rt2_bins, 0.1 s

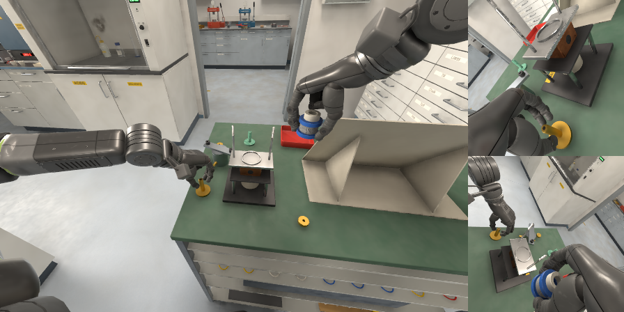R 442 -18 273, 0 0 -100, 60 80 0, 34, tips 14 21 124, 24 70 125, 6 71 125, -10 43 56, -22 42 51. L 422 242 50, 0 0 -100, -91 41 0, 22, tips 15 -29 124, 23 -67 125, 6 -66 125, -10 -40 66, -21 -39 59. Base. Head 18 37. Camera 116 28 464, 71 24 -66, 30 -95 -2

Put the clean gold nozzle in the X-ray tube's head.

0 128 128 128 128 128 128 203 128 128 128 128 128 128 128 128 128 128 128 128 128 128 128 129 128 122 128 128 128 192 128 128 128 128 128 128 128 128 128 128 128 128 128 128 128 128 128 128 128 128
